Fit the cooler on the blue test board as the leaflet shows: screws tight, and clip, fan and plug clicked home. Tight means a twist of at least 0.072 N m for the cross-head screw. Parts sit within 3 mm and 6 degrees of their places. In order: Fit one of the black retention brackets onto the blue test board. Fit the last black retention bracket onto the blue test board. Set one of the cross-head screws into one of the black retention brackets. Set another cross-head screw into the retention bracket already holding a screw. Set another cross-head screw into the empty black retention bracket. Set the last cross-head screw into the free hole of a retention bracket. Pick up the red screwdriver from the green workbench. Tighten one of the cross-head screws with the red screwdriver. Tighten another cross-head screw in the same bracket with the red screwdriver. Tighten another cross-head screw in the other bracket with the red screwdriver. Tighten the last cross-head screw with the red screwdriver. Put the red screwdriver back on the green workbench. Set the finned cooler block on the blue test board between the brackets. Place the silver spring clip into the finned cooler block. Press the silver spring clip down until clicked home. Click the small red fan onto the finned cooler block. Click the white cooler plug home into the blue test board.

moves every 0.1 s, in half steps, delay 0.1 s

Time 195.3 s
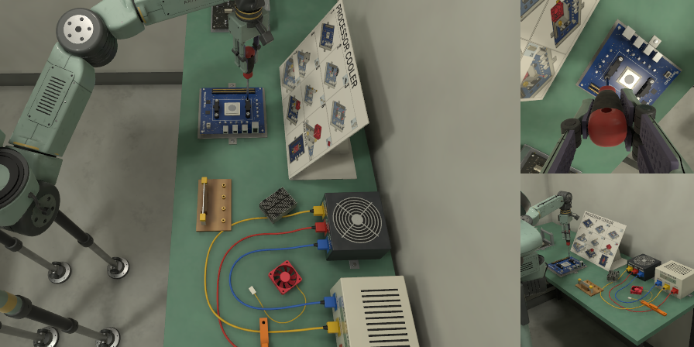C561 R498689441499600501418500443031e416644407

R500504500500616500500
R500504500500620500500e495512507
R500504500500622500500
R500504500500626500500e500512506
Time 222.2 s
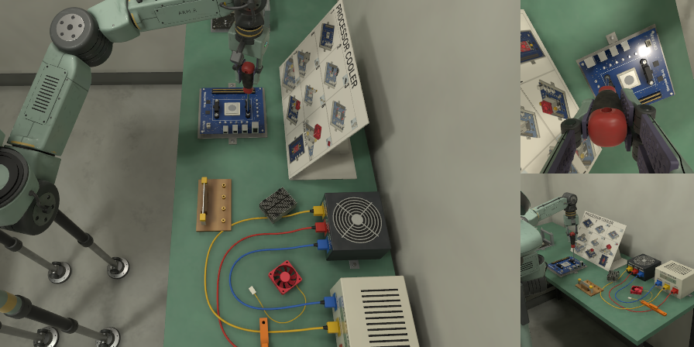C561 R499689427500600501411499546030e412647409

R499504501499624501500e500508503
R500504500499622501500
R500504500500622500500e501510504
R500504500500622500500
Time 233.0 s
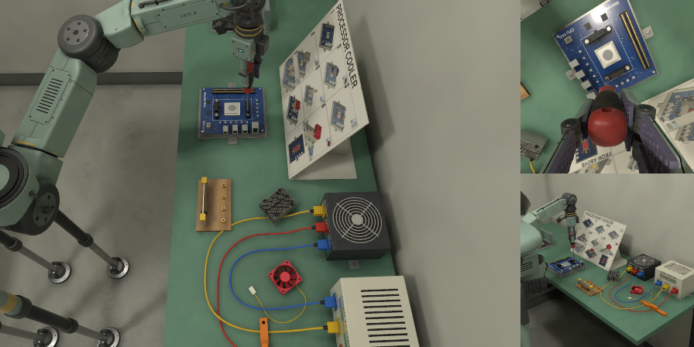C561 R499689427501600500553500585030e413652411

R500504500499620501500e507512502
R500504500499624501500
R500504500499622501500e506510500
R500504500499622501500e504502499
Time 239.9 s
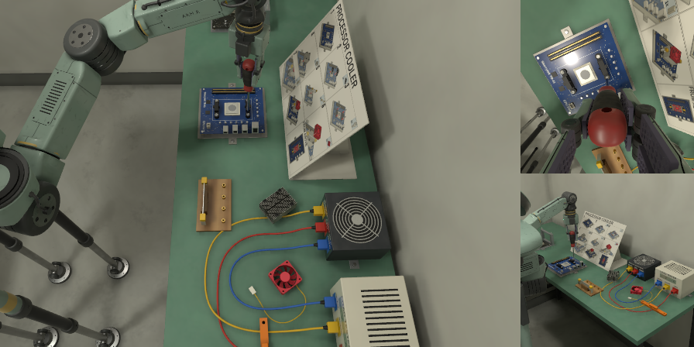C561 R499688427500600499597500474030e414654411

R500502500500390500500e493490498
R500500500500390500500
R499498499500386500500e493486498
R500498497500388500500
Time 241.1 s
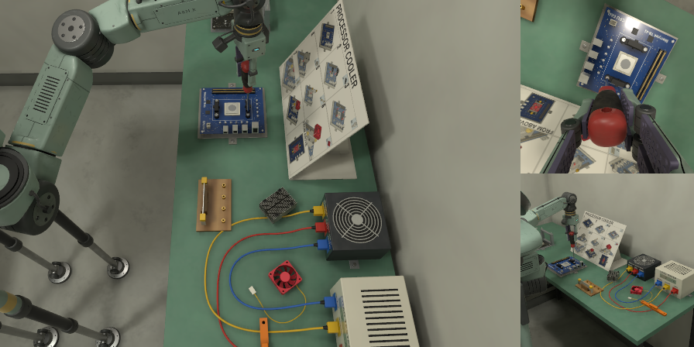C561 R499689427501600501456500590030e412648410

R500504500500526500500
R500504500500522500500
hold
hold
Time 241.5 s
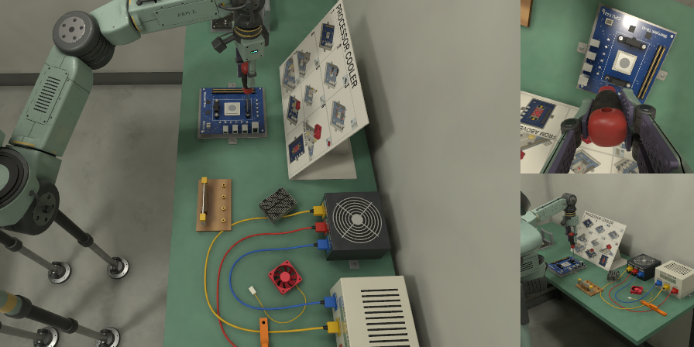C561 R499690427501600500466500594030e411649411

R500504500500524500500
R500504500500546500500
R501504501500558500500
R501504501500558500500e501506501
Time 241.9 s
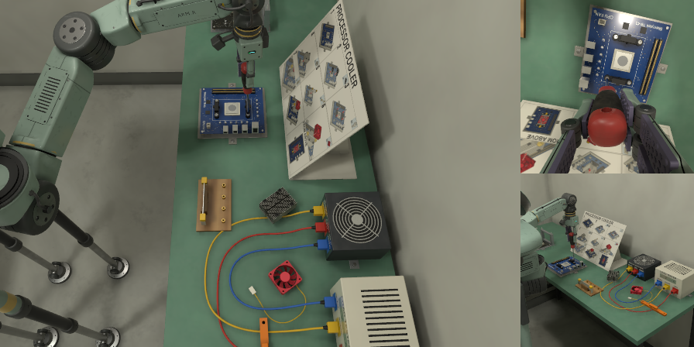C561 R498690427501600500481500598030e411650411

R500504500500560500500
R500504500500556500500
R500504500500542500500
R500504500499528501500
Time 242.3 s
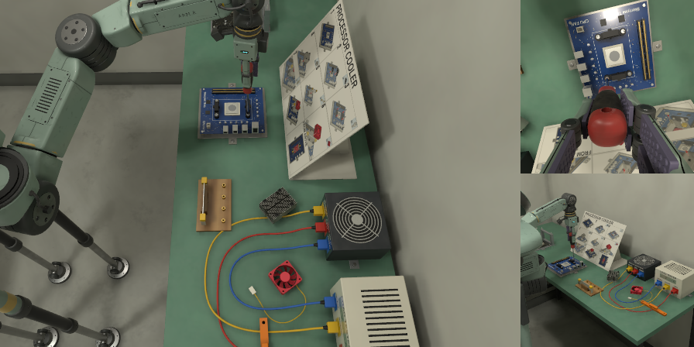C561 R498690427501600500521500598030e412652411

R500504500500522500500
R500504500500520500500e500498500
R500504500500520500500
R500504500499522501500
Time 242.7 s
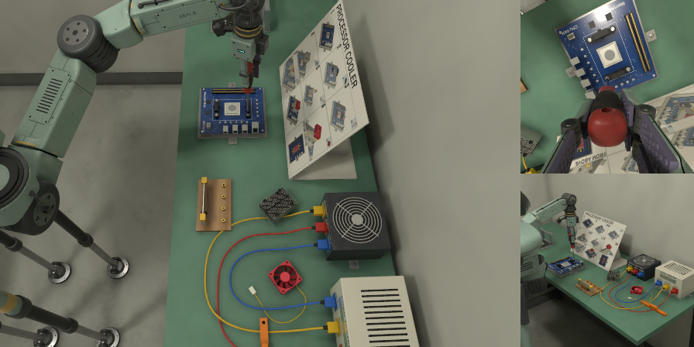C561 R499690427501600500538500593030e412652411

R500504500499536501500
R500504500500548500500
R500504500500542500500
R500500500500488500500
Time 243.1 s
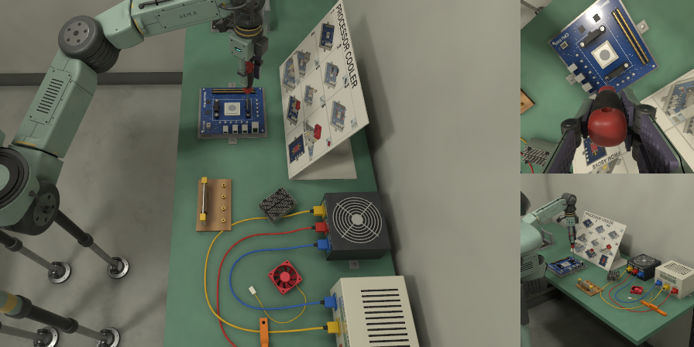C561 R499690427501600500558500581030e412653412

hold
hold
hold
hold
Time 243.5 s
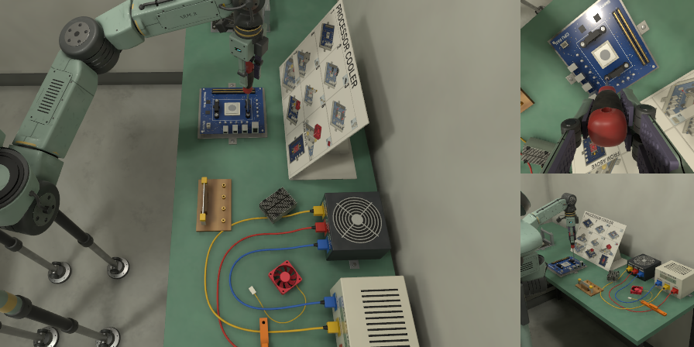C561 R499690427501600500554500584030e413654412

R501502501500524500500e501496499
R501502501500542500500
R500502500500534500500
hold
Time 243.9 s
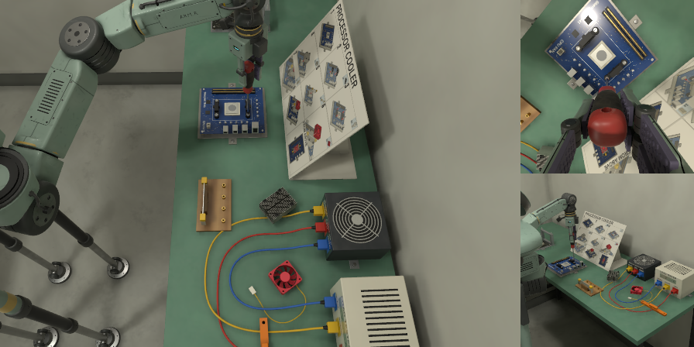C561 R499690427501600499568500573030e413653411

hold
hold
R500482497
R499464487500502500500
R495448450499508499500
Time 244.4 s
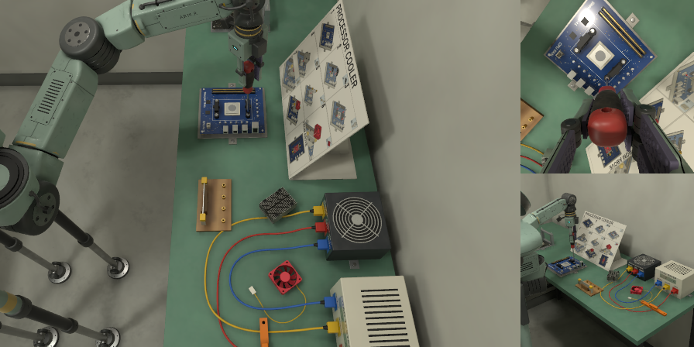C561 R499689427501600499570500572030e413654412

R491456413496512498500e483478496
R488466389494516497500e480480499
R486472378494516497500e483486499
R484478373494518497500e489492499
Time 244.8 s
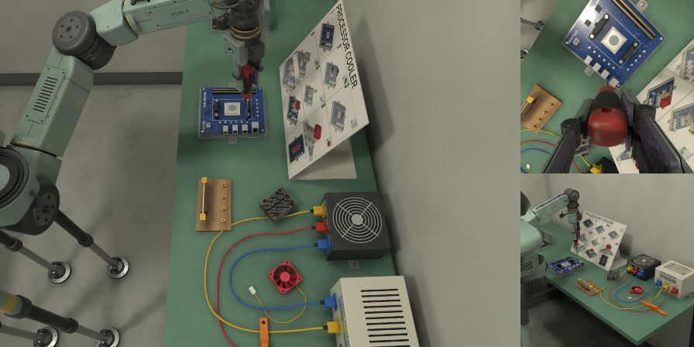C561 R497680412502600498575500566030e410649411

R484486373494518497500e499494499
R485492370493518498500e503496497
R484498373493516498500e510498496
R486500369492516497500e519498494
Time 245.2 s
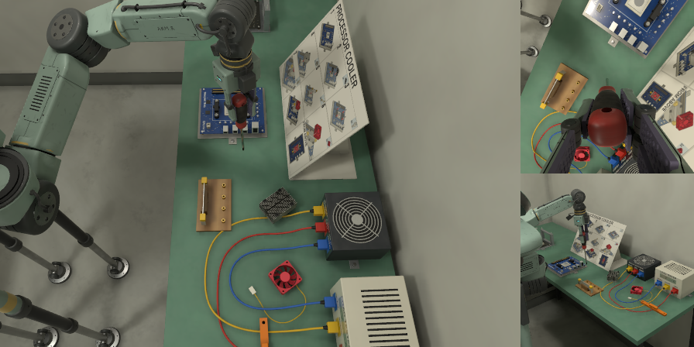C561 R494677386505600494583499556030e409648410

R486502369492518497500e524498491
R485502370493518498500e532494487
R485502370493518498500e538490482
R485502370493516498500
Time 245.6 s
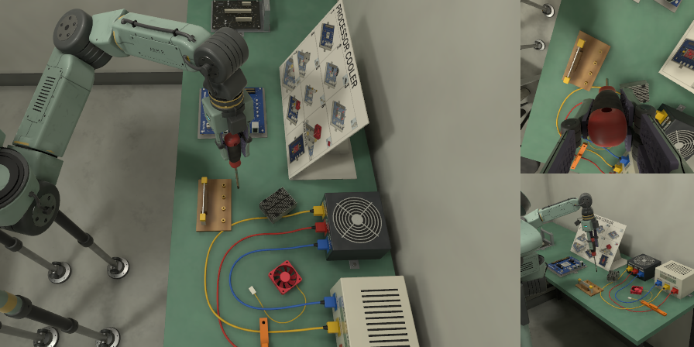C561 R491677359506599490589500546030e414646408

R486502372493516498500
R486502372493518498500e555490469
R485502370493518498500e555484463
R484502373493516498500e573506458
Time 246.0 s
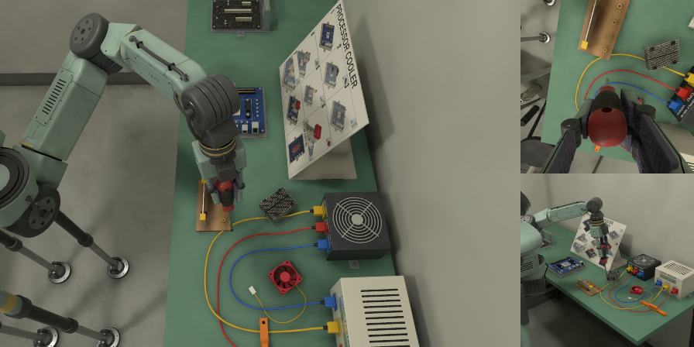C561 R488678333505599485594500534030e424644403

R485502370493516498500e583520454
R486506372493518498500e577510445
R486508372493518498500e572500437
R484514373493518498500e581522431
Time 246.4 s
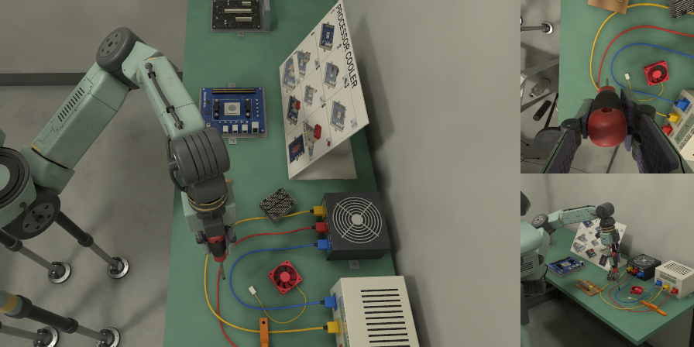C561 R485678306504598481597500523030e440645393

R484522373493518498500
R486532378493516498500
R487536379492516500507e557510423
R488540392493516501500e547512430
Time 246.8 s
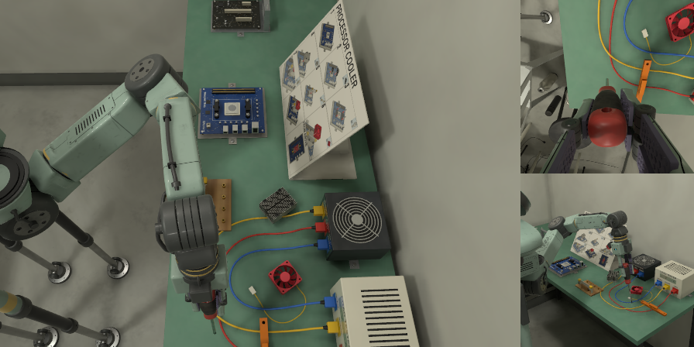C561 R482683280503597476599500510030e455648378

R491542413494512500500e537514442
R494550454497508500500e521520473
R497554497501502499500
R501556537507500499500
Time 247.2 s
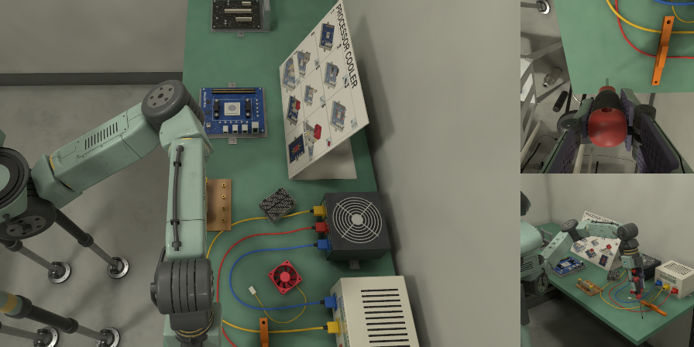C561 R480692262500596473600501501031e464651366

R503550562511500501500
R501552569514500501500e483512540
R500556568517500501500e481504536
R499562561517500501500
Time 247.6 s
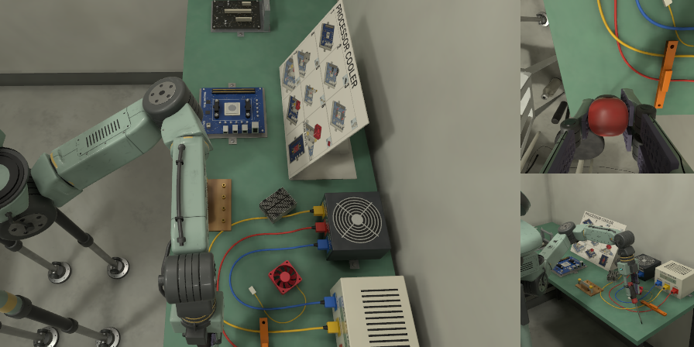C561 R480703272500598479600500501031e461655373

R500566554517500501500
R501572543516500499500
R501570534516500499500e501510504
R499560523513500499500e504506496
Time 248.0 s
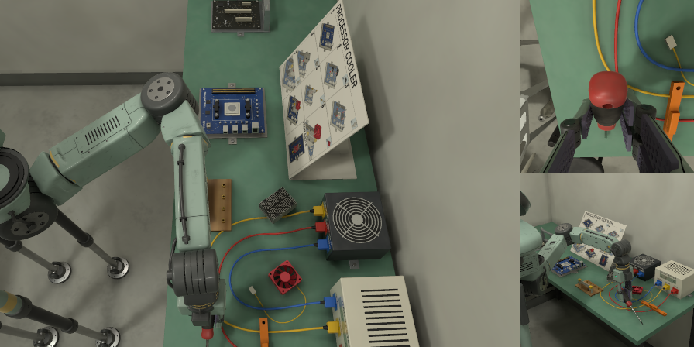C561 R480717284500600490600500501031e459658378

R499548514510500499500e506506495
R500538508508500500500
R501532507508500500500
R501520504
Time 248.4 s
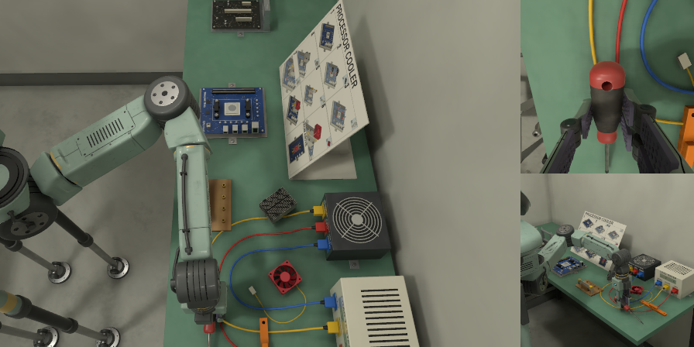C561 R480727287500600498600500501031e460660377

R500508503
hold
hold
R500498500500500500513
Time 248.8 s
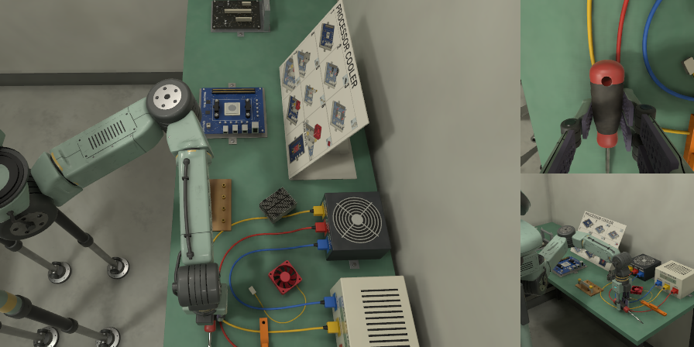C561 R480730288500600500600500501031e461661376

hold
hold
hold
hold
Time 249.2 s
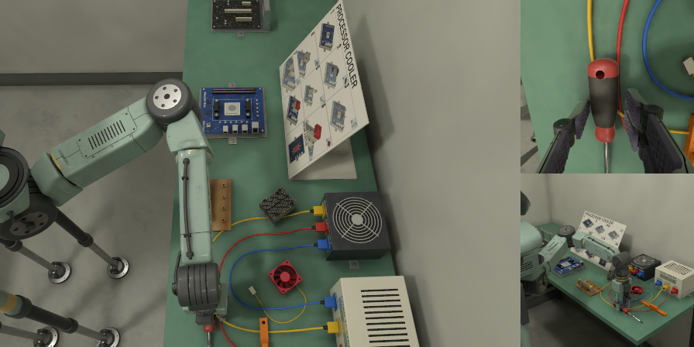C561 R480730288500600500600500501044e461661376

hold
R503482503500500500540
R508466512500498500540
R525460539500488500540e475478529
